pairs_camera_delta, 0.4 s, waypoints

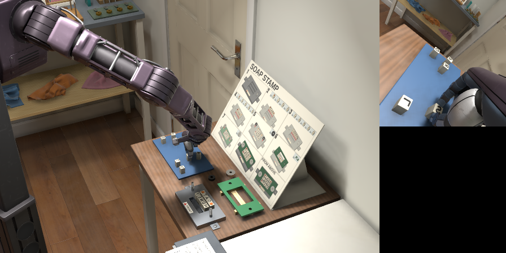R -2 89 1808, 2 81 59, -27 -56 78, 2, tips 13 28 104, 14 50 105, 5 36 59, -9 34 53, -18 33 48. Base. Camera 1140, -3 -82 -57

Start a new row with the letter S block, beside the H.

position x=+2 y=-25 z=-42 rotation rx=-0.5 ry=+6.0 rz=+2.5 grip=-2 thumb thumb_x=+1 thumb_y=+11 thumb_z=-3 index index_x=+1 index_y=-11 index_z=-4 middle middle_x=+0 middle_y=+0 middle_z=-4 ring ring_x=+0 ring_y=+0 ring_z=-2 little little_x=+1 little_y=+1 little_z=-2 | base forward=+0 left=+0 turn_left=+0.0
